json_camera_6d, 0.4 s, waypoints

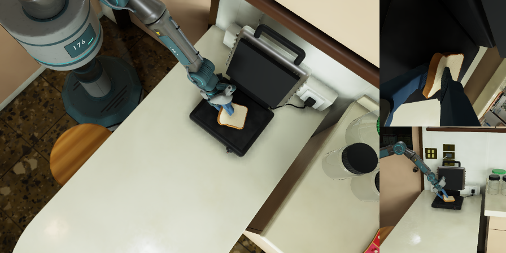R 161 -64 1151, 49 49 72, 74 19 -64, 21. Camera 1163, 2 -28 -96
{"arm": {"position": [0.161, -0.064, 1.151], "rotation": [0.451, -0.851, 0.268, 0.745, 0.193, -0.639], "gripper": 0.021}}

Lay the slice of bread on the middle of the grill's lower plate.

{"arm": {"position": [0.163, -0.062, 1.154], "rotation": [0.449, -0.851, 0.274, 0.853, 0.316, -0.415], "gripper": 0.030}}
